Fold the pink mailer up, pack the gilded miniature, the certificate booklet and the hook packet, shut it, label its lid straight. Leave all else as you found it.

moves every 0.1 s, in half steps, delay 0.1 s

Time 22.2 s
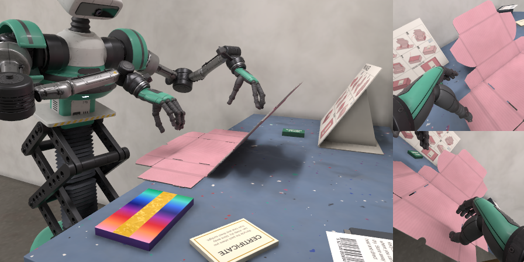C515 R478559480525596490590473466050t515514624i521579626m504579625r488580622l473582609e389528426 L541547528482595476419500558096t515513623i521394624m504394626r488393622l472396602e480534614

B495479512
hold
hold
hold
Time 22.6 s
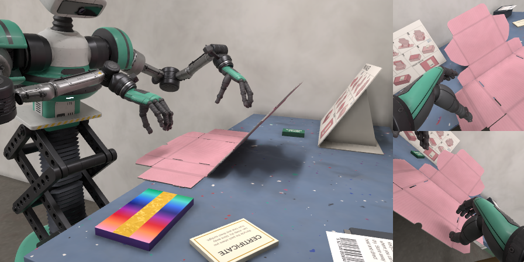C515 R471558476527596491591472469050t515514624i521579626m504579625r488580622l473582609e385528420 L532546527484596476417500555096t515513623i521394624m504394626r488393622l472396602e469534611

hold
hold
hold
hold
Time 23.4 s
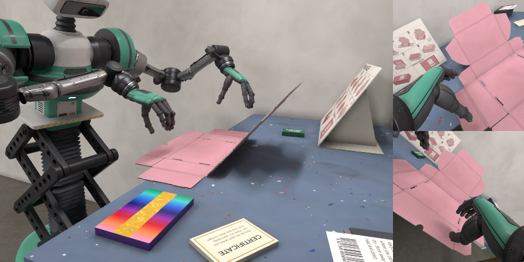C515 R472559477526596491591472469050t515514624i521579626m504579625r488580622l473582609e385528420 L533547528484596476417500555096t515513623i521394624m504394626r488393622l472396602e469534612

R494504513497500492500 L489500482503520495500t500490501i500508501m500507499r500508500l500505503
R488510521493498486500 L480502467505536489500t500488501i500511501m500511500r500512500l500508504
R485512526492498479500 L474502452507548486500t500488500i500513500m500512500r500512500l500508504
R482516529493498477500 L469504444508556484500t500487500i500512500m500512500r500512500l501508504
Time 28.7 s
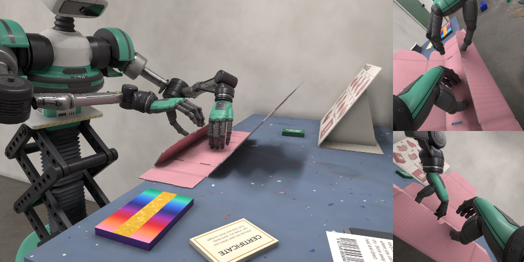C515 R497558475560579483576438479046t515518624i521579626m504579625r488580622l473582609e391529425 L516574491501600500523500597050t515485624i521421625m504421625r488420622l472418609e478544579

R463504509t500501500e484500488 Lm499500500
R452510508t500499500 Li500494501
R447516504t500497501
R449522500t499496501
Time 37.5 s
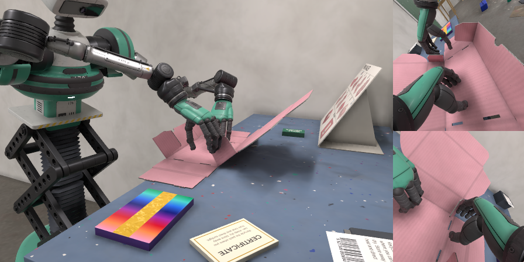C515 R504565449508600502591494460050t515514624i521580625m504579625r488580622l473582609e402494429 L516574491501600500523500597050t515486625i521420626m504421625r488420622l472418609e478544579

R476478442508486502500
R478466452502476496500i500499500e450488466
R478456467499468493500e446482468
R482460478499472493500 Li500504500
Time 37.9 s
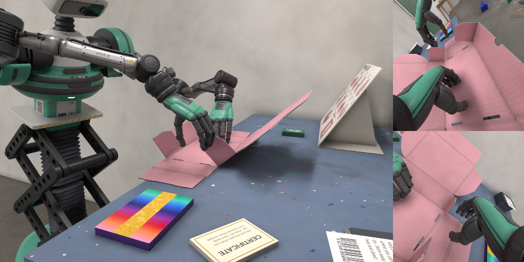C515 R499559439507600507595495470050t515514624i521580626m504579625r488580622l473582609e392493421 L516574491501600500523500597051t515486624i521420625m504421625r488420622l472418609e478544580

R489472486498480495500
R497490492
R504500497500496500500 Lt500493500
hold
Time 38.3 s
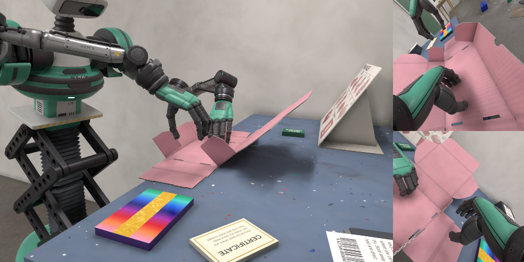C515 R495552436511599507598491485050t515514624i521579626m504579625r488580622l473582609e385491417 L516574491501600500523500597051t515486624i521420625m504421625r488420622l472418609e478545580

hold
Li500504499
hold
Lt500492500
R504504500 Li500503500
hold
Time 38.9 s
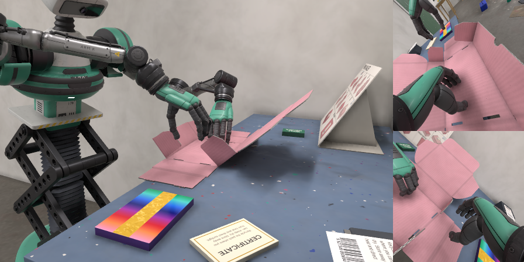C515 R495553436511599507598491485050t515514624i521579626m504579625r488580622l473582609e385492417 L516574491501600501523499597049t515486624i521422625m504421625r488420622l472418609e478544579

Li500502501m499500501
R503504499
hold
L499528502i500501500m500499500
R505504498 L501522503
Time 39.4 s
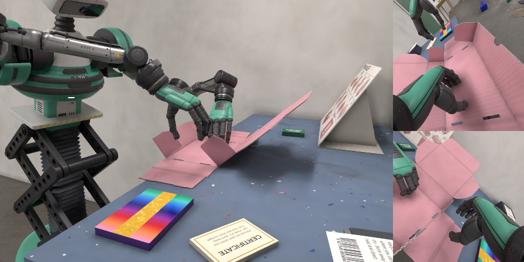C515 R495553436510599507598491485050t515514624i521579626m504579625r488580622l473582609e385492417 L516574491501600500523500597049t515486624i521422625m504421625r488420622l472418609e478544580

L501510503
L502492501i501501500
L500470504499494502500
L497446512498488499500t500501500i500499500
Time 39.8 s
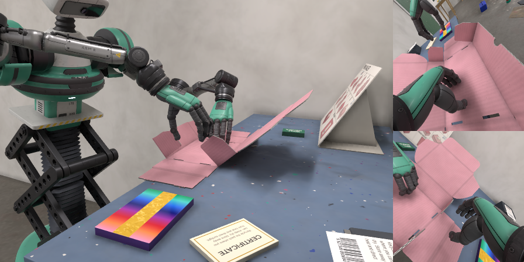C515 R496553436510599507598491485050t515514624i521579626m504579625r488580622l473582609e385492417 L516574491500600501523499597045t515481624i521422625m504420625r488420622l472418609e478544580

L492434521498480499500t500506500
L491428529500472500500m500501500
L491430533501468503500t500505500i500499500
L491434533499470502500
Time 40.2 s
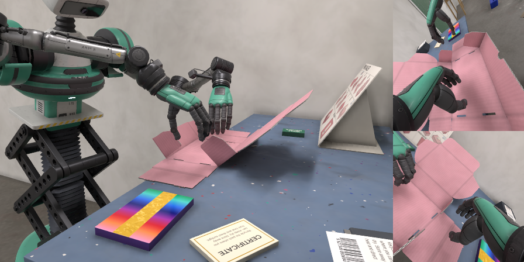C515 R496553436510599507598491485050t515514624i521579626m504579625r488580622l473582609e385492417 L515563494501600500512500599046t515482624i521422625m504420625r488420622l472418609e479541585

L492446527500474500500
L493462519500482500500
L496478509500490500500
L498492504
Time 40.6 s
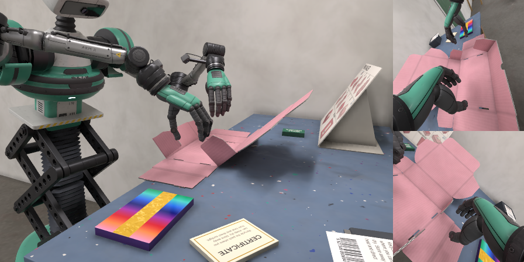C515 R496553436510599507598491485050t515514624i521579626m504579625r488580622l473582609e385492417 L513549501501600500490500600050t515486624i521421625m504421625r488420622l472418609e479538591

hold
hold
R500498500 L500500500
R499486502e495518497 L500488500e498488499
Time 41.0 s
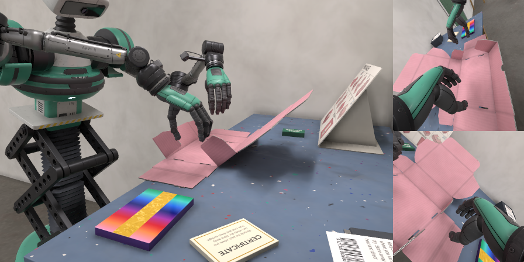C515 R496553436510599507598491485050t515514624i521579626m504579625r488580622l473582609e385492417 L513548501501600500489500599050t515486624i521421625m504421625r488420622l472418609e479537592

R499468502e490530498 L499470502e496470500
R496452498e489526504 L497452501e492456498
R496446500498500499500e490518511 L497444501e491450496
R498446499e495508515 L497446501e491450496
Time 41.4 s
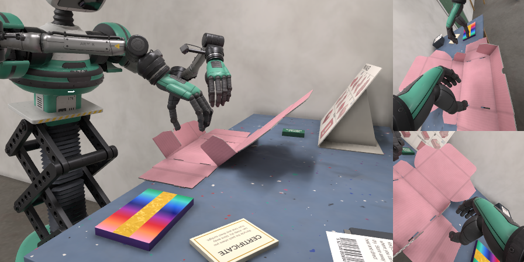C515 R496545436510599507598491485050t515514624i521579626m504579625r488580622l473582609e384496417 L513540501501600500489500599050t515486624i521421625m504421625r488420622l472418609e478532591

R502456501e499500517 L500456500e490454498
R501466498e499496517 L500466500e489458499
R500466500e500494520 L501464498e490458498
R500466500e501496522 L501464498e490458498
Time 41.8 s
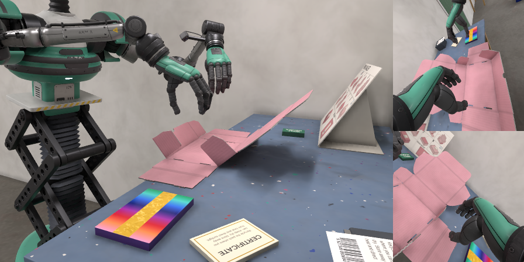C515 R496536436510599507598491485050t515514624i521579626m504579625r488580622l473582609e383496420 L513530501500600500489500599050t515486624i521421625m504421625r488420622l472418609e477522590

R500470500e502502525 L500470500e488460497
R500484500502500501500e503510528 L500484500e487470500
R501498498e504520520
R500506500
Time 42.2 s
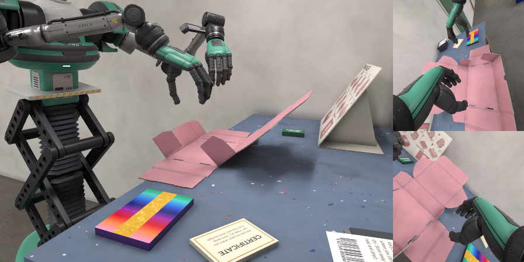C515 R495530436510599507598491485050t515514624i521579626m504579625r488580622l473582609e383496425 L513525501501600500489500599050t515486624i521421625m504421625r488420622l472418609e474513590

hold
L503496499500498500500
hold
R499496502e503506504 L499498502500500500500
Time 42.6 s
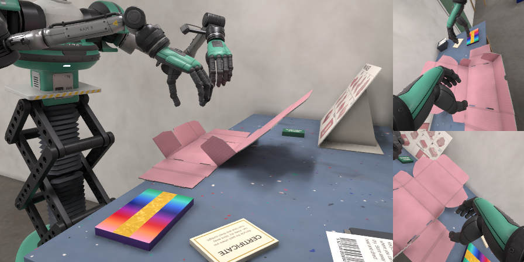C515 R496531436510599507598491485050t515514624i521579626m504579625r488580622l473582609e383498426 L513525501500600500488500599050t515486624i521421625m504421625r488420622l472418609e474513590

Re506522511
Re507536519
Re509540524
Re510540527
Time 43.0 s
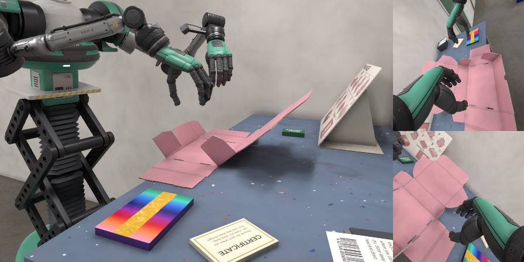C515 R496531436510599508598491485050t515514624i521579626m504579625r488580622l473582609e384503428 L513525501500600500488500599050t515486624i521421625m504421625r488420622l472418609e474513590

Re509532524
hold
hold
hold
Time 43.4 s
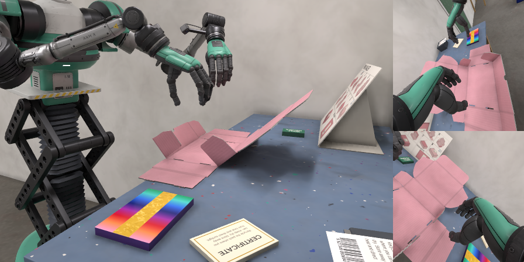C515 R496531436510599507598491485050t515514624i521579626m504579625r488580622l473582609e386509433 L513525501500600500488500599050t515486624i521421625m504421625r488420622l472418609e474513590

B501501503
B503505515
B506511533
B508516550
B510519559
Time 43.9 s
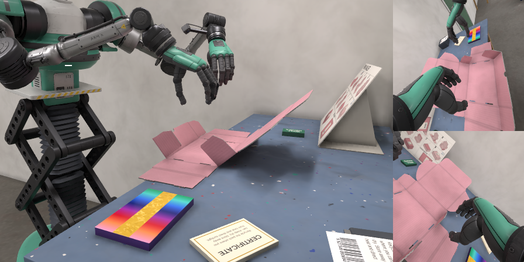C515 R502531442510599508599491490050t515514624i521579626m504579625r488580622l473582609e393509434 L516525508501600500484500599050t515486624i521421625m504421625r488420622l472418609e474513595

B511520560
L497498501 B510518553
B507513539
B503506520
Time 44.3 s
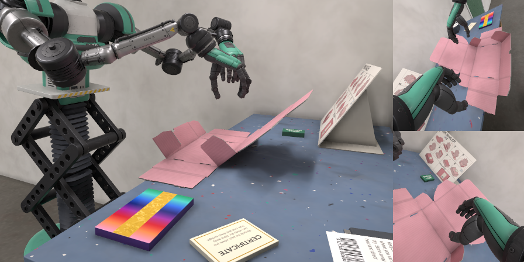C515 R525531471508599509599491507050t515514624i521579626m504579625r488580622l473582609e418509444 L528526539500600500467500594050t515486624i521421625m504421625r488420622l472418609e470513616

hold
hold
hold
hold
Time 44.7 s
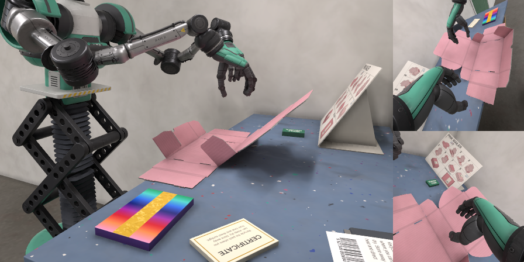C515 R528531477508599510599491510050t515514624i521579626m504579625r488580622l473582609e422509446 L528525544500600500464500593050t515486624i521421625m504421625r488420622l472418609e469513621

hold
hold
hold
hold
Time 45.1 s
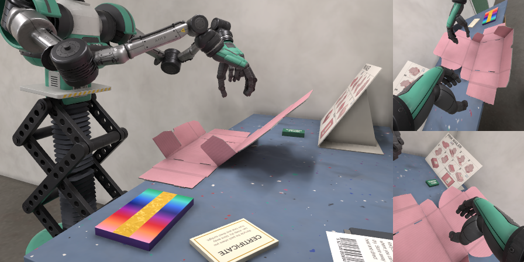C515 R528531477508599510599491510050t515514624i521579626m504579625r488580622l473582609e422509446 L529525545500600500464500593050t515486624i521421625m504421625r488420622l472418609e469513620

hold
R500500500
R496502498500498500500 L496502498
R486508491497490501500 L488506492496496498500
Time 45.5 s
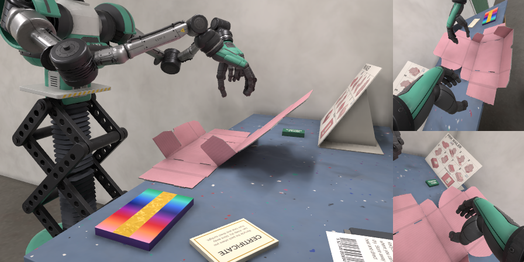C515 R528531477508599510599491510050t515514624i521579626m504579625r488580622l473582609e422509446 L529525544500600500464500593050t515486624i521421625m504421625r488420622l472418609e469513620

R471518482496480500500 L476512485492492494500
R449532467495464502500 L457522473486488491500
R432542457492452503500 L444530465483484490500
R424550451489444504500 L435536461481482489500
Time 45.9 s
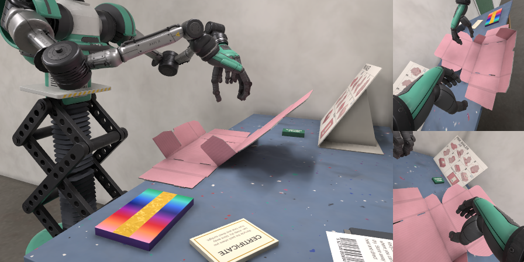C515 R524534474507599508597492521050t515514624i521579626m504579625r488580622l473582609e417511442 L526527542503600496460505592050t515486624i521421625m504421625r488420622l472418609e465517624

R422554450489442504500 L432538457479482488500
R428556455491444505500 L430540456477482487500
R442560468494450504500 L430540456477482487500
R468564489496460503500 L430540456479482488500
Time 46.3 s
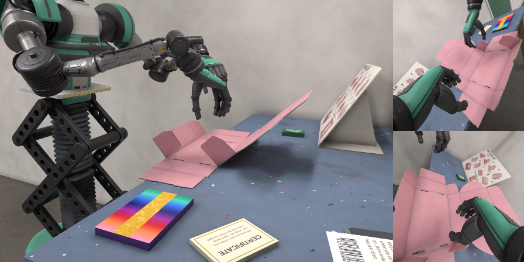C515 R506546463502600502579498562050t515514624i521579626m504579625r488580622l473582609e407514435 L510536531515597481449524582050t515486624i521421625m504421625r488420622l472418609e453525630

R492568507496468503500 L435542459479482488500
R510568522497476501500 L448546469480482486500
R516566527500482500500 L462550482482484487500
R514560522500486500500 L481558498485488489500
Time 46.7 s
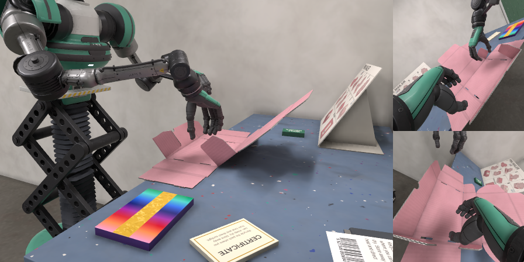C515 R503560463500600500561500579050t515514624i521579626m504579625r488580622l473582609e408517438 L497545523527591469441541570050t515486624i521421625m504421625r488420622l472418609e436536628

R510552516500490500500 L498566510488492488500
R506544507 L505570518490494489500
R503538504 L506570520490494489500
R500534500 L509566519490494489500
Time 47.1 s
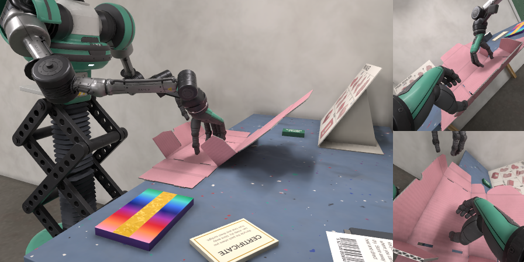C515 R505572467500600500555500584050t515514624i521579626m504579625r488580622l473582609e412519444 L496558523536585462441552561050t515486624i521421625m504421625r488420622l472418609e420540629

R500528500 L508558517491494491500
R498530499t499501500 L506544511493494492500
R497532496 L506528505
R497534496 L506514501
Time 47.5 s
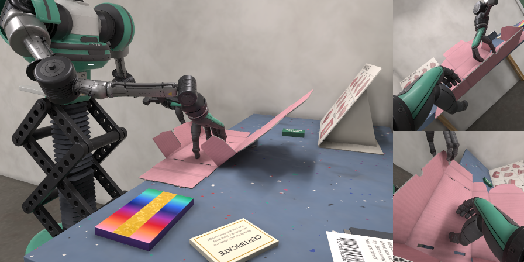C515 R505574467501600500555500583051t516512624i521578625m504579625r488580622l473582609e412520445 L497570527544579458442561555050t515486624i521421625m504421625r488420622l472418609e410542626

Rt499503500
hold
Rt498504500i500502500
Rt498505501
Rm500501501
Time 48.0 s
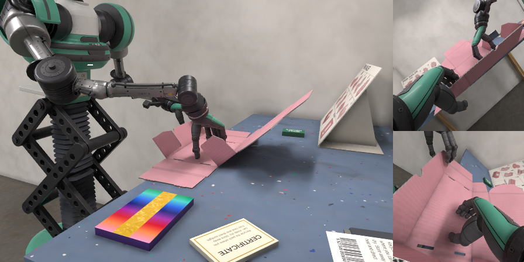C515 R505574467501600500555500583051t516512624i521578625m504579625r488580622l473582609e413520445 L497572528545579458443561554050t515486624i521421625m504421625r488420622l472418609e409543625

Rt498505501i499503501 L506502496
Rt498506501 L509502495
hold
Rt498506500
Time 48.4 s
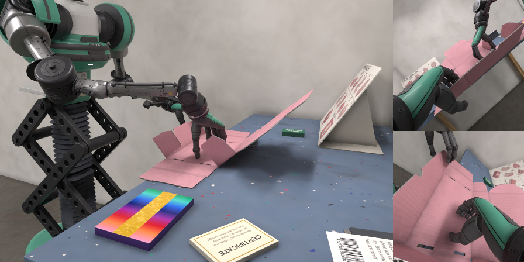C515 R505574467500600500555500583051t516513625i521578625m504579625r488580622l473582609e413520445 L498571527545579458443561554050t515486624i521421625m504421625r488420622l472418609e409543625

Rm500501500
hold
Rt498506499 L508500497
R497534496i500503500 L517492497498500499500
Rt497506499 L528484493
Ri500503500 L540474490503502504500
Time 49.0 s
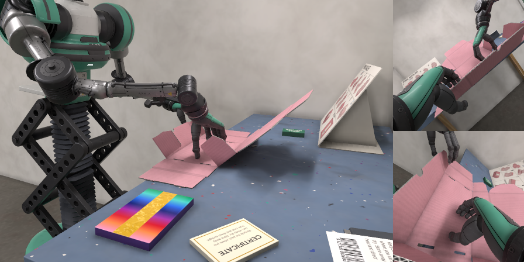C515 R505574467500600500555500583051t515513624i521579625m504580625r488580622l473582609e413520445 L499571527545579458443562554050t515486624i521421625m504421625r488420622l472418609e410543625

Rt497507500 L547468484506504507500
L549466476510506511500
L546470468513508515500
L539474459517510517500
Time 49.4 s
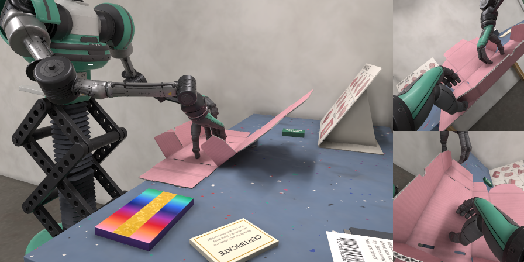C515 R505574467500600500555500583051t515514624i521580625m504580625r488580622l473582609e412520445 L508563523539583460441556559052t515488624i521421625m504421625r488420622l472418609e425541626

L528478449517510517500t500497500
Rm500499501 L514482442518506517500
L499490440518498517500t501496500
Rt497508500 L488500441518486519500
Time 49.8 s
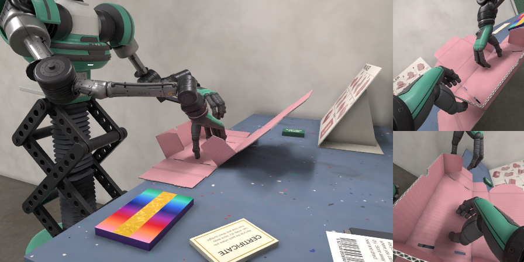C515 R505574467500600500555500583051t515513624i521579625m504580625r488580622l473582609e412520445 L511560515528591468439542567052t514488624i521421625m504421625r488420622l472418609e443538620

Ri500503501 L479510446518476519500t502496500
L473520454518470519500
L470526466516470518500
Rm500499500 L473528477512474517500t502499500
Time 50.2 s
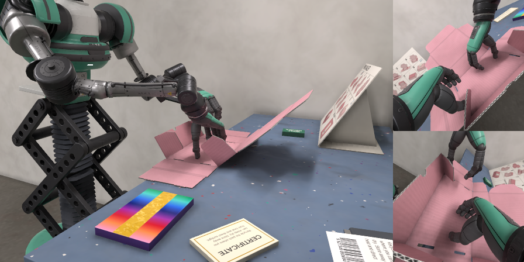C515 R505574467501600500555500583051t515513625i521579626m504580626r488580622l473582609e412520445 L506561505519597484425525561048t514484624i521421625m504421625r488420622l472418609e445543602

L482526487509482513500
Rt496508499 L492518494506490507500t502501500
Ri500502500 L503508499502498501500t502502500
L514496504497508496500
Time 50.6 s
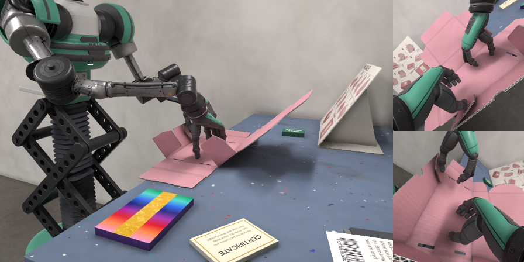C515 R505574467500600500555500583051t515514625i521580626m504580626r488580622l473582609e412520445 L501565502512599493415514552047t515483624i521421625m504421625r488420622l472418609e443545594

Rt496509499 L525486512493516490500t501503500
L536480523487524485500t500503500
L539480536484528482500t499503500
L539484549482526481500
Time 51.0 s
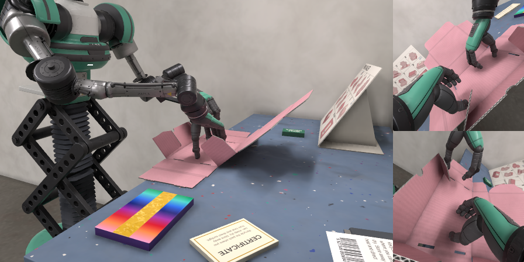C515 R505574467500600500555500583051t515514624i521580626m504580625r488580622l473582609e412520445 L506562506519597484425525561049t517485624i521421625m504421625r488420622l472418609e444543600

L539494558483518485500t499500500e502468591
Ri500501500m500498500 L545504561488506497500
L557510558495492511500t499499500
L574516550503478526500
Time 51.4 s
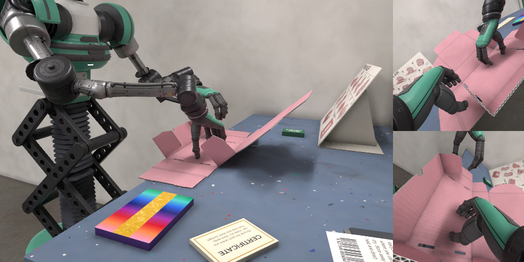C515 R505574467501600500555500583051t515514624i521580625m504580625r488580622l473582609e412520445 L513560516524593473434536566050t516486624i521421625m504421625r488420622l472418609e445537618

L588520543511468538500
L595522529515466544500
L598526513516472545500
Rt496510499 L600530494516482541500
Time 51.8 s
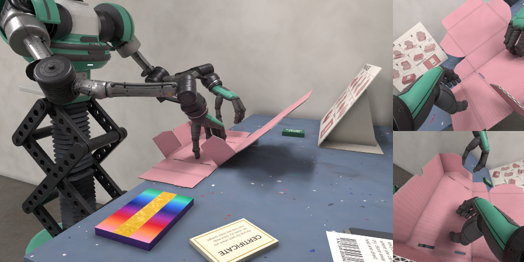C515 R505574467500600500555500583051t515514624i521580625m504580625r488580622l473582609e412520445 L529563526506598481416515552050t515486624i521421625m504421625r488420622l472418609e454534613

L594530478516490536500
L579526464512494532500
Ri501500500m500498500 L558522456510498525500
L528516449508498515500
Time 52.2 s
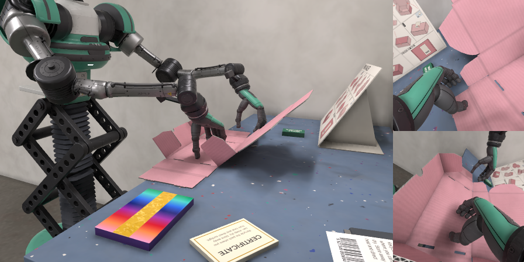C515 R505574467500600500555500583051t515514624i521580625m504580625r488580622l473582609e412520445 L548569522476597491412482543050t515486624i521421625m504421625r488420622l472418609e470524591

L506508445506500507500
L495506454
Rt496511499 L493504468
L496504485
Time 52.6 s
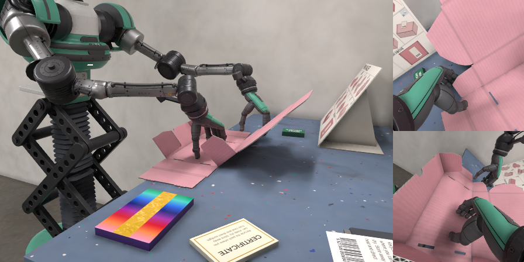C515 R505574467500600500555500583051t515514624i521580625m504579625r488580622l473582609e412520445 L548570513471596494413476543050t515486624i521421625m504421625r488420622l472418609e474516576

Rt495511499
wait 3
Ri500499501
L505508498
Rt495512499
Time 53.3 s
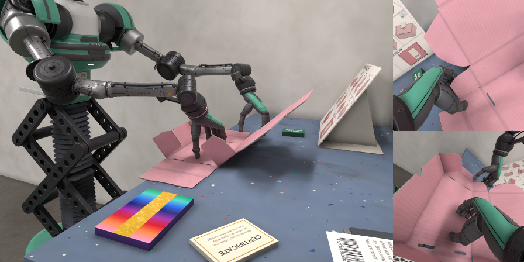C515 R505574467500600500555500583051t515514624i521580625m504579625r488580622l473582609e412520445 L547570512472596494413477543050t515486624i521421625m504421625r488420622l472418609e473516576

hold
Rt498508499m500501500
Rt499505500
Rt500503500
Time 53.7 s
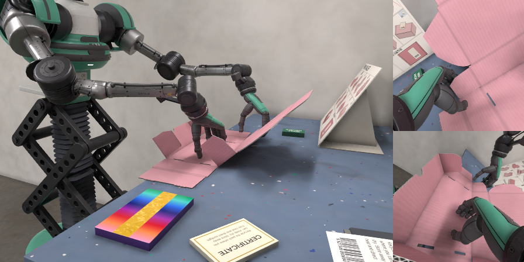C515 R505574467501600501555499583043t512521623i521579626m504578625r488580622l473582609e412520445 L547570512472596494413477543050t515486624i521421625m504421625r488420622l472418609e473516576

Rt501501501m500501500 L500502500500498500500
Rt502499501 L492496503499498497500
Rt502498501 L481490507500498491500
Rt503497501 L470482508499498484500
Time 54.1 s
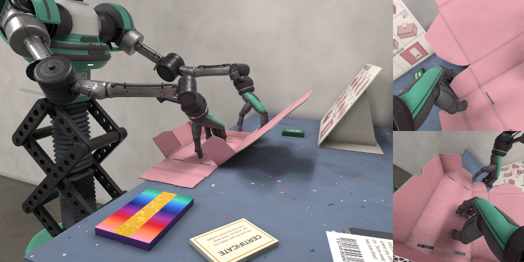C515 R505574467501600501555499583043t512521624i521579626m504579625r488580622l473582609e412520445 L546569512474596493412479542050t515486624i521421625m504421625r488420622l472418609e472518578

Rt503496501i499501500 L456480504497498479500
R495532496499500502500t504495501 L449482496498498477500
Rt504495501i499502500 L449484481499498478500
R495532496t505494501 L454486465501498483500
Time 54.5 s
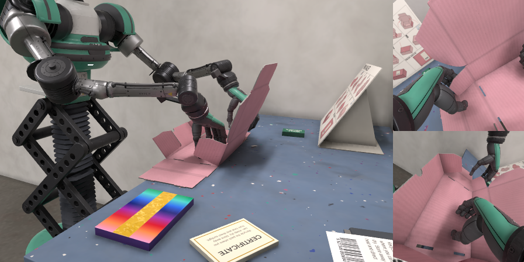C515 R506574468501600500555499584044t512519624i521578625m504579625r488580622l473582609e413520445 L537565513490599492409494540050t515486624i521419625m504421625r488420622l472418609e466528590

Rt506493501i499503500 L462494454502500486500i500502500
Rt506492502 L470502446502500486500
Rt507491502i499504500 L481514442502500486500e495506473
Ri499504500 L490524442503500484500
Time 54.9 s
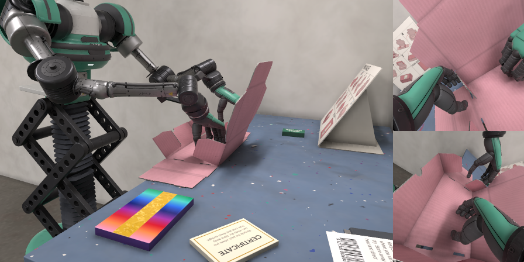C515 R506574468501600500554500584045t513519624i521578625m504579625r488580622l473582609e413520445 L530563506501600493408504539050t515486624i520420625m504421625r488420622l472418609e462532589

Rt507490501 L500528447502500481500i501501500
Rt507489501 L505530456500502485500i501500500
L505526469501502489500
Rt508488501 L506516483501500494500
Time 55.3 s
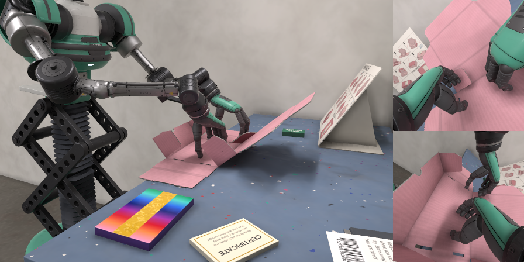C515 R506574468501600499554500584046t514518624i520580625m504579625r488580622l473582609e413520445 L529569495514599494409515539049t515486624i521422625m504421625r488420622l472418609e461533583

Rt508487500 L504506495i501499500
Rt508486500i500501500 L501496507500500504500i500498500
L501486522499500511500
Rt508487501i501501501 L502478538501500516500
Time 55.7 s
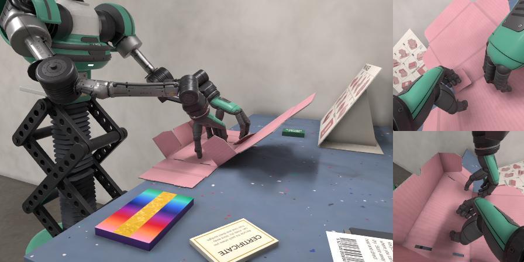C515 R506574468501600499554500584048t515516624i520580625m504579625r488580622l473582609e413520445 L529569494515599494409516539049t515486624i522422625m504421625r488420622l472418609e461533582

L508476550500500518500i500498500
Rt505491501i501500501 L516480556498500519500
Rt503494500 L521484558497506516500i500499500
Rt501496500 L523482559498512510500i500501500
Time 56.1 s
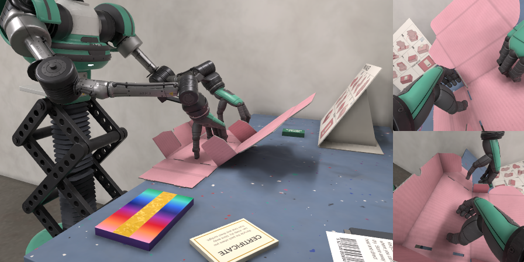C515 R506574468501600500555500584057t519508625i521580626m504579625r488580622l473582609e413520445 L531564506502600492408504539050t515486624i521420625m504421625r488420622l472418609e462532589

Rt500498500 L517470554496520503500
Rt499500500 L507458545495528496500
Rt498501500i501499500 L500458533494530493500
Rt497503500 L496468522496524494500
